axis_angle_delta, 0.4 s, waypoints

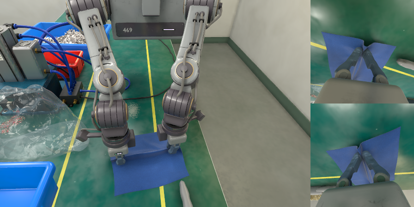R 509 -111 28, 0 0 -100, -99 -16 0, 2. L 483 40 28, 0 0 -100, 99 16 0, 2. Base. Camera 805 -46 494, -75 8 -66, 8 100 2

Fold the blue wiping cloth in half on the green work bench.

right position: -0.3 3.8 7.8; rotation: 0.15 -0.65 -0.74 3.9; gripper: 0.4
left position: 0.5 3.8 7.8; rotation: 0.14 -0.62 -0.77 4.0; gripper: 0.5
base: 0.0 0.0 0.0
